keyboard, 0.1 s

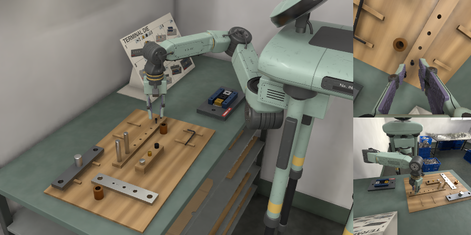R -74 787 1258, 0 100 0, -100 0 -6, 30. Base. Camera 1707, 0 54 84, 100 -1 0

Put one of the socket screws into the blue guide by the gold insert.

> f6 x12
